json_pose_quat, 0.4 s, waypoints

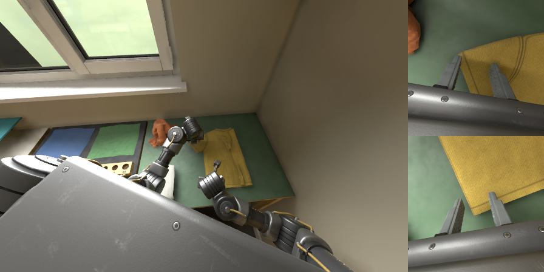R 336 79 41, 33 10 -94, 28 -96 0, 42. L 538 264 41, 30 16 -94, 48 -88 0, 48. Base. Head 22 53. Camera 119 28 716, 56 23 -80, 38 -93 0
{"right": {"position": [0.336, 0.079, 0.041], "rotation": [0.025, -0.974, -0.141, -0.174], "gripper": 0.042}, "left": {"position": [0.538, 0.264, 0.041], "rotation": [0.043, -0.954, -0.243, -0.168], "gripper": 0.048}, "base": [0.000, 0.000, 0.000], "head": [0.384, 0.925]}

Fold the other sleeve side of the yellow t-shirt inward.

{"right": {"position": [0.336, 0.080, 0.018]}, "left": {"position": [0.539, 0.264, 0.018]}, "head": [0.382, 0.925]}
